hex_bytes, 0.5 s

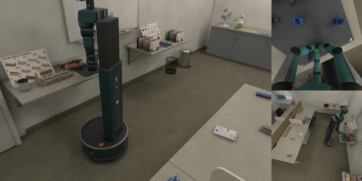R -470 930 1943, 0 100 1, 94 0 -34, 15, tips 0 -15 154, 14 8 154, -14 8 153. Base. Camera 950, 1 52 86, 100 -2 0

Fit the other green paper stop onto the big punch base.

7CE7BF709800800800FF78008847BB7627A97A386E7CE7A8800800800
